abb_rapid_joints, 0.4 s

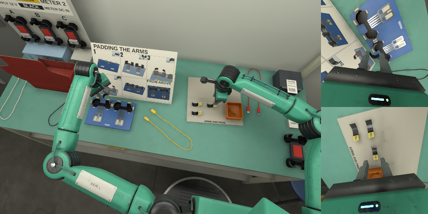R joints 96 3 -91 73 97 -91 -26, 615 92 100, -2 0 -100, 99 10 -2, 34. L joints 97 81 -88 81 -86 100 -129, 519 647 123, -1 -8 -100, -77 64 -4, 28. Torso joints 553. Base. Camera 145 272 996, 38 9 -92, 20 -98 -1
T_ROB_R: MoveAbsJ [95.9,3.3,-91.3,73.2,96.8,-90.7,-25.8], vmax, fine, tool0;
T_ROB_R: g_MoveTo 34.2;
T_ROB_L: MoveAbsJ [97.4,80.9,-88.0,81.2,-85.9,99.8,-128.8], vmax, fine, tool0;
T_ROB_L: g_MoveTo 28.3;
Set_torso [552.6];
Set_base [0.0,0.0,0.0];

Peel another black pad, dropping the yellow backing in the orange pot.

T_ROB_R: MoveAbsJ [92.8,2.1,-92.7,72.8,93.8,-88.1,-26.1], vmax, fine, tool0;
T_ROB_L: MoveAbsJ [94.8,81.6,-88.0,73.4,-91.6,96.8,-141.6], vmax, fine, tool0;
T_ROB_L: g_MoveTo 26.6;
Set_base [0.0,-0.2,0.0];
